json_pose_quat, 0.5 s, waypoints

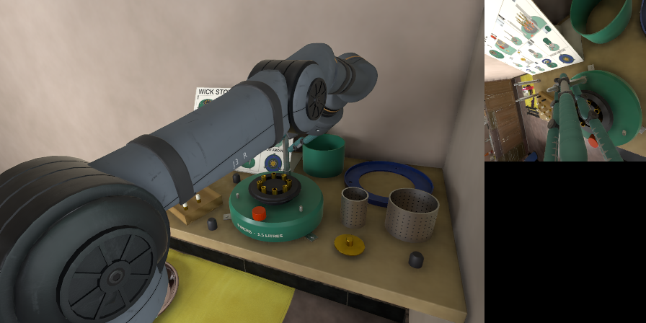R 832 -10 180, 42 59 -69, 51 -78 -36, 33. Base. Camera 118 -268 523, 77 44 -46, 45 -89 -11
{"arm": {"position": [0.832, -0.010, 0.180], "rotation": [0.264, -0.897, -0.200, -0.292], "gripper": 0.033}, "base": [0.000, 0.000, 0.000]}

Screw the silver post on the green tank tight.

{"arm": {"position": [0.831, -0.011, 0.179], "rotation": [0.268, -0.893, -0.207, -0.295], "gripper": 0.011}}
